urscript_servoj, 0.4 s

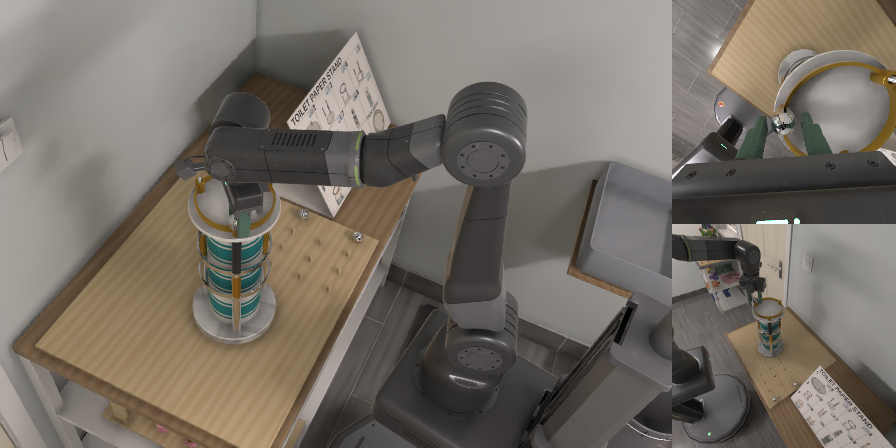R joints -21 22 83 0 75 147, 506 101 1149, 1 0 -100, 81 -58 0, 40. Torso joints 515. Base. Camera 39 702 2066, 27 -58 -76, -83 -54 11
servoj([-0.3639, 0.3829, 1.4437, 0.0026, 1.3077, 2.5588])
rq_move(162)
set_torso([0.515])
set_base([0.000, 0.000, 0.0000])

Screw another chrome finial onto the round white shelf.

servoj([-0.3569, 0.3565, 1.3773, 0.0025, 1.4017, 2.5267])
